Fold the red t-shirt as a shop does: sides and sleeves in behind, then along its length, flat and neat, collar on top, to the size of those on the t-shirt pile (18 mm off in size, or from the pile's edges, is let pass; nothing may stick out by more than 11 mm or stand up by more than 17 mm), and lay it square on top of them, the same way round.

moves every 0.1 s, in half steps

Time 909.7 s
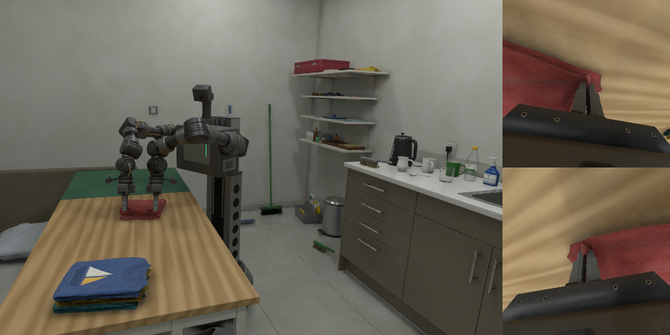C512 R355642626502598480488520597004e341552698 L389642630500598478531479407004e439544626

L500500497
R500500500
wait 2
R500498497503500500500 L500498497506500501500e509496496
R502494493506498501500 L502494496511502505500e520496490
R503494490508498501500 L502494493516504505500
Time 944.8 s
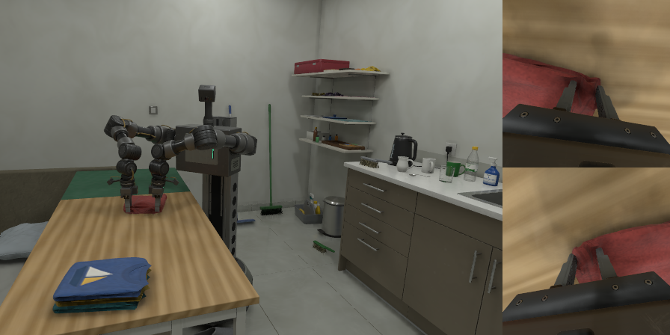C512 R353647645499600504484496599036e325550689 L387647650493600503516504401037e447553639

R500508497500500500495 L500508497499500498495
hold
R500506497500500500497 L500508497499500498497
hold
R500508497499500498496 L500508497502498499495
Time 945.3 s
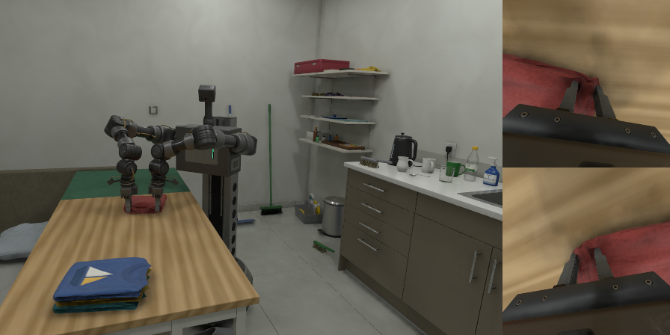C512 R353647645499600505484495599026e325550688 L386647651494600503516504401026e446553639

hold
R499508498500500500495 L500508497500500500495
hold
R499508496498500501495 L502508496499500498495
hold
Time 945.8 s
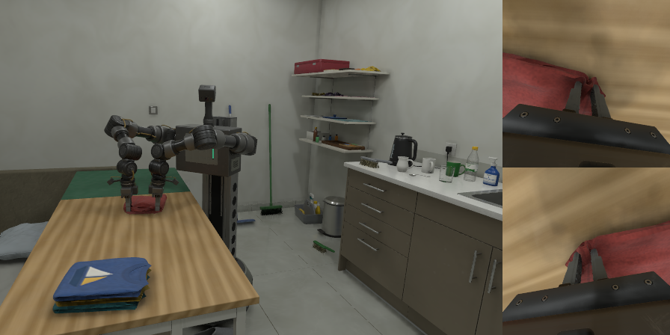C512 R353647645499600505483495599018e325550688 L386647651494600503516504401019e446553639

R499508498499500498497 L500510497500500500497
R499508498 L502510496500500500500
R500508497500500500495 L502508496500500500495
hold
R499508498500500500497 L500510497499500498496
